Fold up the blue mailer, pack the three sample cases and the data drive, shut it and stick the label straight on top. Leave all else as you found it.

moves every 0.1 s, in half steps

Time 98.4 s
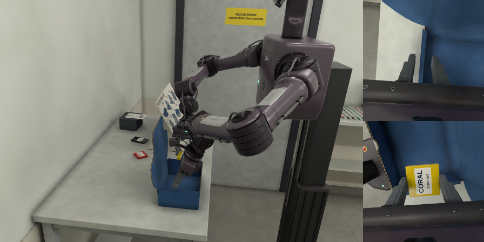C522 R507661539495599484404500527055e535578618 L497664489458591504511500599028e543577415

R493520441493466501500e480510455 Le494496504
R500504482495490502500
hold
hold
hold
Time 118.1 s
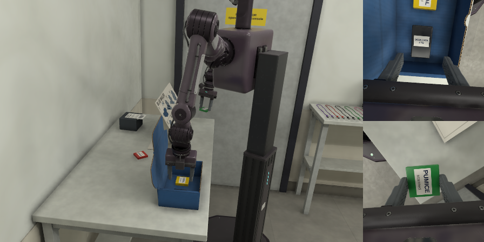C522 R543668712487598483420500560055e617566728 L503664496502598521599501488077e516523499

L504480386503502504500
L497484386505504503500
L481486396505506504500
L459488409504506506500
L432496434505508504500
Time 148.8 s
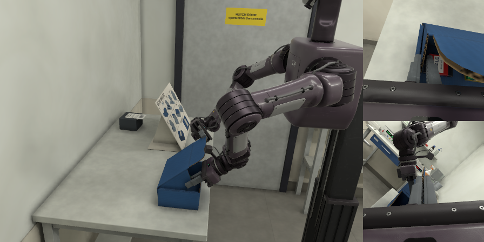C522 R527637536507483402437423509002e580589617 L508665490421561509507495600009e537567424

R503500499501500498500
L522486495
L554462490500502500500
L557458470497504496500
L531476435493504488500
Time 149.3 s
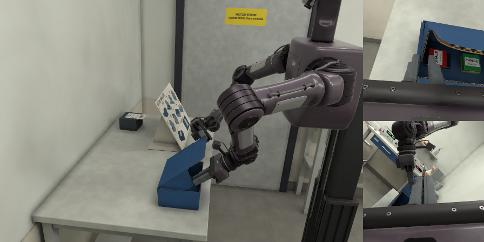C522 R527637536507483402437423508002e580589617 L516660489422562510508494599016e537562420

L508494410492506480500
L497502401491506478500e580472381
L479498428485520480484e596500384
L455492474476544486500e569508431
L436486509469558490500e529510476
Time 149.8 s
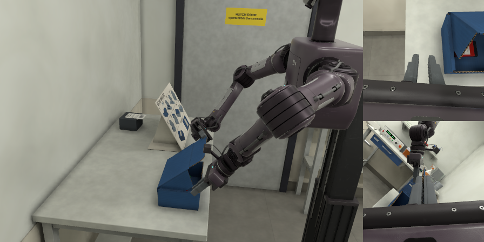C522 R527637536507483402437423508002e580589617 L512657469437576513528507596011e555556395

L433486523469560490500e501508498
L439488526469558490500e482506520
L446490529470556488500e461496535
L450490534473554487500e447482550
L455492538476550486500e443478564
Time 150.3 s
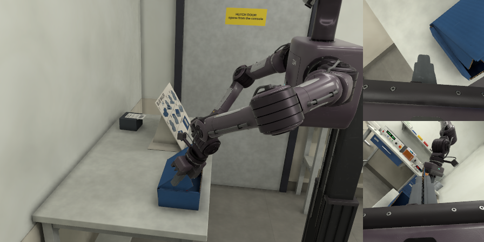C522 R527637536507483402436423508002e580589617 L495654477455587520575525561000e550555401

L462494542478548485500e441478572
L469494550482546482500
L478496556483542481500
L485496564485540480500
L492496572490540480500
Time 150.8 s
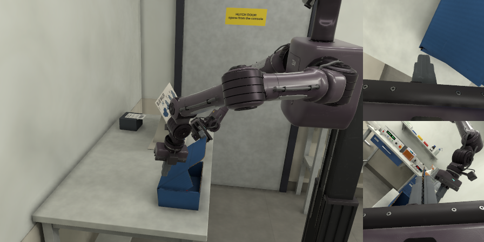C522 R527637536507483402436423508002e580589617 L487654491480596518597517519000e536551423

L502498579494538480500
L512502586498534477500e473504607
L519504594503532475500
L524508576502524481500
L526516534502510492500
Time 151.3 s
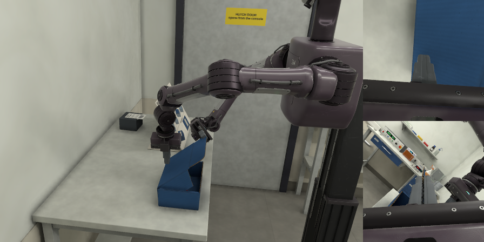C522 R527637536508483402436423508002e580589617 L489654513505598519599497489000e531553450

L523520502
L522522491
R506506496503500512500 L517518493
R513516495505500536500 L511508496
R518524495506500552500 L505502498501500503500
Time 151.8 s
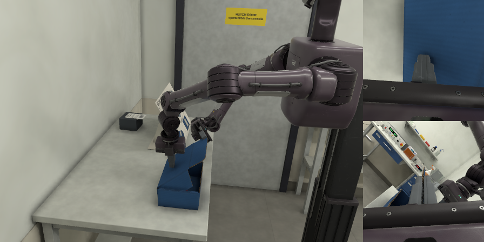C522 R528638536509485402443418507002e579588616 L494660515507598520599495487000e531556448

R515528496506500556500e468494478 L505502498
R513528495507500559500 L505502498
R509528495507500559500 L505502498501500503500
R507526495507500559500
R504528495507500559500e478482490 L506502496
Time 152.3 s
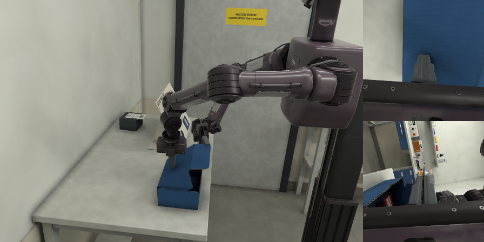C522 R532648536513499401496400501002e571584612 L495660515505598520599498487000e531556447

R502528496506500561500e487480498
R499528497508500562500e490480502 L505504498501500503500
R497526496507500559500e491482500 L505504498
R496524498507500559500e492486498 L505504498
R494524499507500559500e496488500 L506504496500498500500
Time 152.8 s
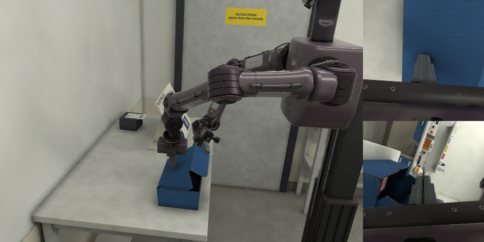C522 R531656536510512401548413494002e569579612 L495660515503598520599499487000e531556446

R489524499507500559500e499492502 L504506495499498502500
R487522498509500560500e500494504 L504506495
R487518498508500562500e502496505 L504506495
R485516499506498561500e506502505
R485514499507498559500e508504506 L503508495
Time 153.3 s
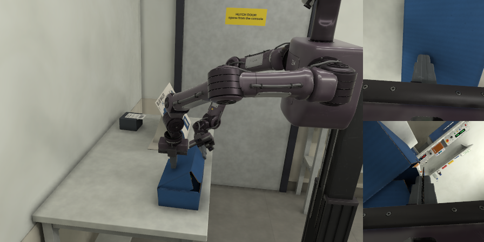C522 R527662536501522402584447489002e570578614 L496661515503598520599500487000e531556445

R489514499505498549500e509506504 L504510495
R496510498504498533500e506512501 L504510495
R499510497502500523500 L506510496
R506514496500500518500 L506512496
R505510498500500513500
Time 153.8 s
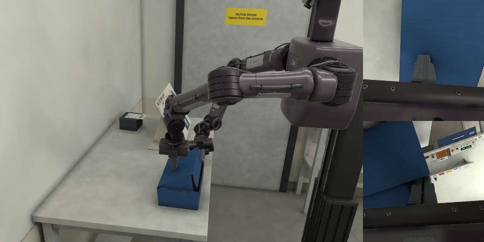C522 R525667537493525404596476487003e571580615 L497662515503598520599500487000e531557445

R504502497
R504498497500498504500
hold
hold
R504496497501498503514
R504496497501498503507
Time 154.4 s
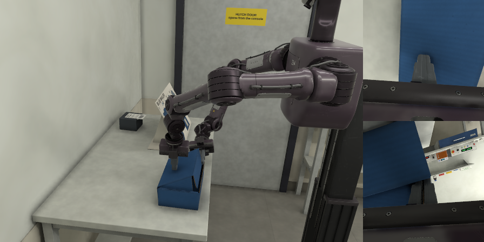C522 R525668537492526404597479487003e571581614 L497662515503598520599500487000e531557445

hold
hold
hold
L504504497
L503504499500502500500
L504506500500504500500
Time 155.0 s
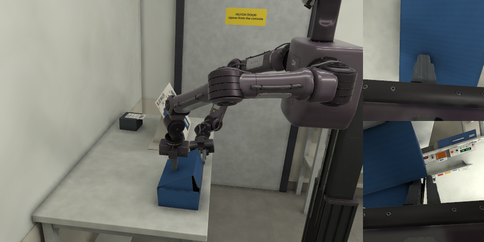C522 R525667537493525404597480488009e571580614 L496663514503598520599500487000e531557446

L504508500
L504508500
L504508500
hold
L504508500503502499500
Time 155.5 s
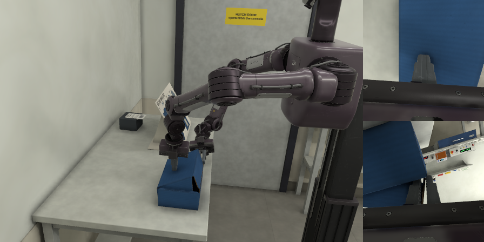C522 R525667537493525404597481488009e571580614 L497663515503598520599500486000e531557446

hold
L504506500500500500500
hold
hold
R495500497500500500503e506508501
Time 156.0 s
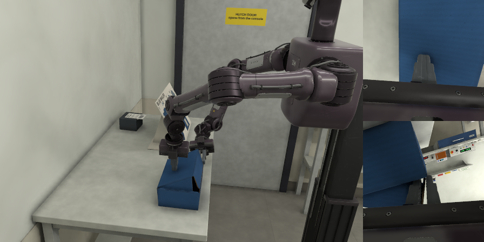C522 R525667537493525404597481488009e571580614 L497663515503598520599500485000e531557446

R492500498500500500503
R494498499499502502503 L504508500
R497496496499500502503
R500498496500500500496
hold
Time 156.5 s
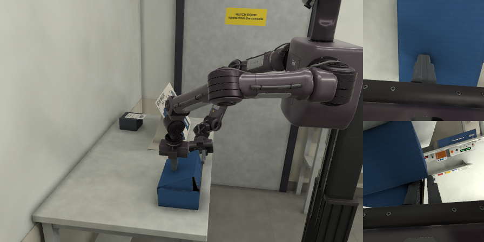C522 R524668537493525403597481488012e572582615 L497663515503598520599500485000e531557446

R499498497
hold
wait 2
R499498497502500501504 L501506498500498500500
R500496500 L501508498500496500500
R503492517
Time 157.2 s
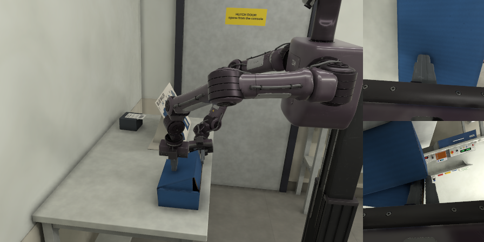C522 R524668537493525404597481488006e572581615 L497664515503598520599500486000e531558446

R507488537e525494523 L501506498
R512486550e533494529
R512484550e528492525
R505480536 L503510495
R502474519500500500500 L503516495
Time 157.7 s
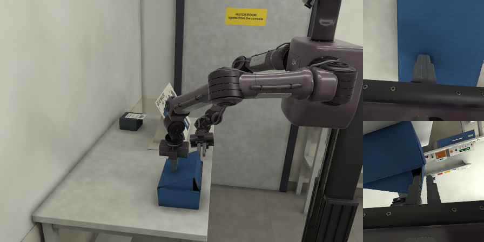C522 R526664548493525404597481488010e579578622 L497664515503598520599500487000e531558446

R502472514e515484516 L504522495
R501472516 L505528494
R501472516 L503522495
R504474515 L500514496
R503482508 L500514496
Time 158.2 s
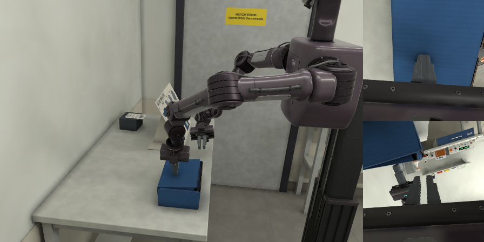C522 R526656554493525404597481488010e583572626 L498668515503598520599499487000e531561447

L500516496
hold
L498502495
L498478495
L497454496e501470494
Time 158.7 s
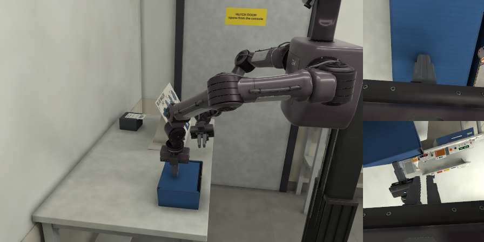C522 R526656554493525404597481488010e583571626 L498670515503598520599500487000e531561447

L501440498e499462493
L505444498e496468494
L504466497e498484499
L501488498e499496506
hold
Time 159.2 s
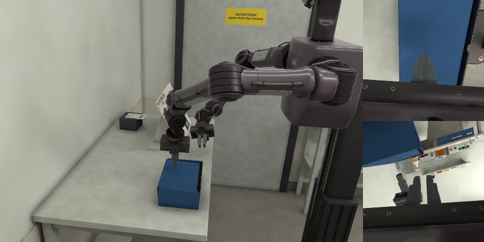C522 R526656554493525404597481488010e583571626 L497658515503598520599500487000e531554444

hold
hold
hold
hold
R502498496 L501498494
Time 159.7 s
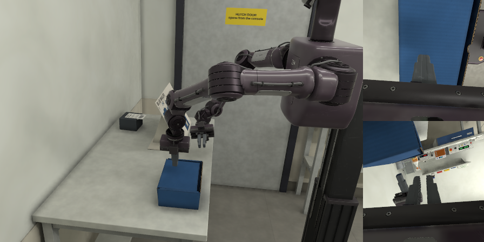C522 R526656554493525404597481488010e583571626 L497658515503598520599500487000e531554444

hold
L502500496
hold
hold
L476506466522514506530
L448514433542526514500
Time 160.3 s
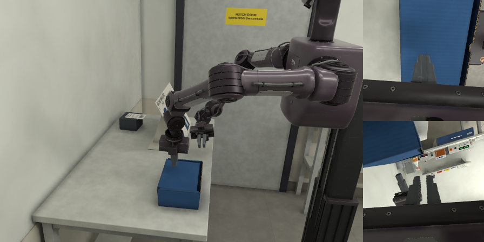C522 R526656554493525403597481488010e583571626 L495659513502597526598503483000e532555439

L440512409548526521500
L445506407545520526500
L450500410542512533500
L457496415536506540500e549524417
L465494425531500542500e545526433
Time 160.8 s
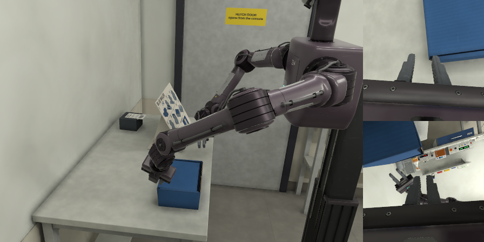C522 R526656553493525404597481488010e583571626 L479660488485577562589538474030e543562410

L470494439527496542500e549536444
L474496452519490544500e546538455
L479494465513484546500e534534470
L484492477508480548500
L488490483503478544500
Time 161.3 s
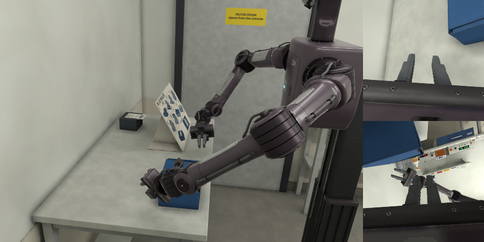C522 R526656553493525404597481488010e583571626 L472659476451552569566574491030e554570398

L495492491502486528500
L501496498
hold
hold
hold
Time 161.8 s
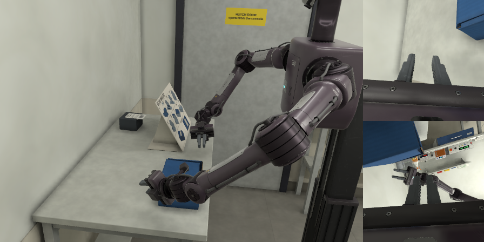C522 R526656554493525404597481488010e583571626 L471658475440545567557582496030e556573397

hold
L504498502
R502498501
hold
L502498501
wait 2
B501499498
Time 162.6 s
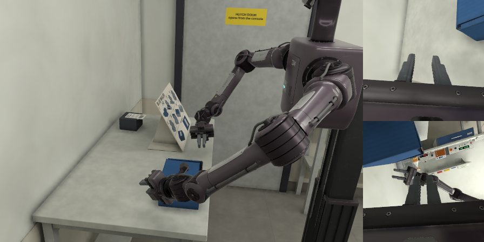C522 R526656554493525404597481488010e583571626 L471658476441545567557582496030e556573397

B506497493
B512494486
B518490478
R497502505 B523486471
B529483464
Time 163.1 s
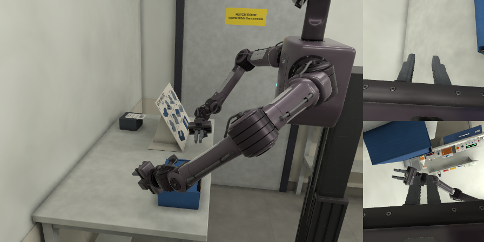C522 R522656568485526404596481480010e584572634 L460658494446545571557582491030e542573408

B533481458
B537478453
B540475449
B543474445
B545473443
